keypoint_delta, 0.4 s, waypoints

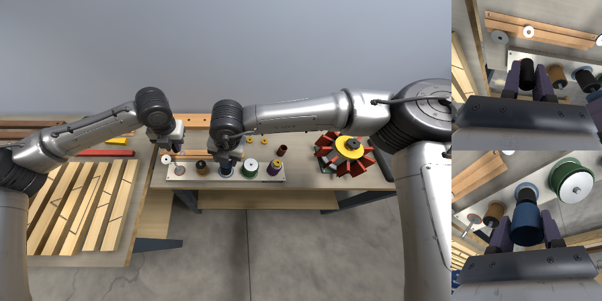R 2 457 230, 0 100 0, 96 1 -26, 45. L -172 467 282, 0 100 1, 100 0 -1, 23. Base. Head 0 61. Camera 1451, 0 87 49, 100 0 0

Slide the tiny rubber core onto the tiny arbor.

R500500500504500499496500501 L502478451497500498506500498 B500500500
